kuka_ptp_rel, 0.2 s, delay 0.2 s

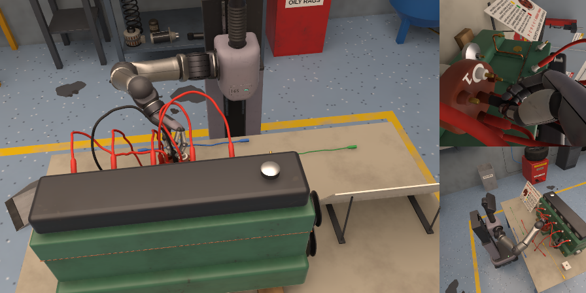R joints 124 71 82 94 -68 -59 -64, 554 -257 286, 66 -14 -74, 26 96 5, 5, tips 14 35 104, 21 52 105, 4 55 106, -9 35 47. Torso joints 582. Base. Camera 1331 -174 1102, -69 5 -72, 11 99 -4

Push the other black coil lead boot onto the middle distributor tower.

GRIP(0.0)
SET_thumb({thumb_x -2.2, thumb_y -18.3, thumb_z 9.0})
SET_index({index_x 1.5, index_y 9.3, index_z 3.3})
SET_middle({middle_x 0.6, middle_y 9.4, middle_z 3.5})
SET_ring({ring_x 0.0, ring_y -0.4, ring_z 3.0})
